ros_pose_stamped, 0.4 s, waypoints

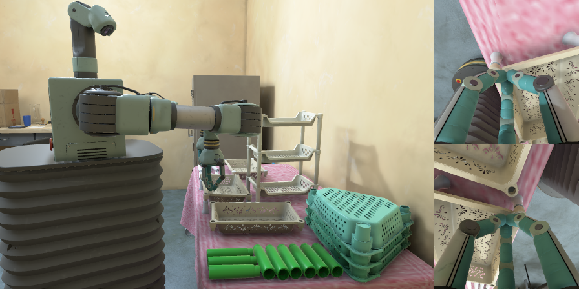R 440 42 101, 1 0 -100, -81 59 -1, 0, tips 0 -9 147, 6 3 147, -7 3 147. L 537 302 102, 1 -1 -100, 100 -10 1, 0, tips 0 8 146, 5 -4 147, -8 -3 146. Base. Camera -30 -961 459, 43 88 -17, 90 -44 1
right_pose: {position: {x: 0.4405, y: 0.0417, z: 0.1009}, orientation: {x: -0.452, y: 0.892, z: 0.000, w: 0.006}}
right_gripper: {position: 0.0000}
right_thumb: {thumb_x: 0.0000, thumb_y: -0.0086, thumb_z: 0.1468}
right_index: {index_x: 0.0061, index_y: 0.0028, index_z: 0.1471}
right_middle: {middle_x: -0.0067, middle_y: 0.0029, middle_z: 0.1470}
left_pose: {position: {x: 0.5369, y: 0.3022, z: 0.1017}, orientation: {x: 0.740, y: 0.672, z: 0.001, w: 0.006}}
left_gripper: {position: 0.0000}
left_thumb: {thumb_x: 0.0000, thumb_y: 0.0078, thumb_z: 0.1462}
left_index: {index_x: 0.0054, index_y: -0.0041, index_z: 0.1467}
left_middle: {middle_x: -0.0077, middle_y: -0.0031, middle_z: 0.1464}
base: {forward: 0.0000, left: 0.0000, turn_left: 0.000}

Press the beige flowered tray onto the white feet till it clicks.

right_pose: {position: {x: 0.4172, y: 0.0502, z: 0.0837}, orientation: {x: -0.457, y: 0.889, z: 0.001, w: 0.000}}
right_gripper: {position: 0.0005}
right_thumb: {thumb_x: 0.0000, thumb_y: -0.0034, thumb_z: 0.1452}
right_index: {index_x: 0.0010, index_y: -0.0008, index_z: 0.1444}
right_middle: {middle_x: -0.0010, middle_y: 0.0002, middle_z: 0.1438}
left_pose: {position: {x: 0.5140, y: 0.3104, z: 0.0797}, orientation: {x: 0.740, y: 0.672, z: 0.001, w: 0.000}}
left_thumb: {thumb_x: 0.0000, thumb_y: 0.0041, thumb_z: 0.1443}
left_index: {index_x: 0.0007, index_y: -0.0024, index_z: 0.1445}
left_middle: {middle_x: -0.0034, middle_y: -0.0006, middle_z: 0.1442}
base: {forward: 0.0000, left: -0.0001, turn_left: 0.000}
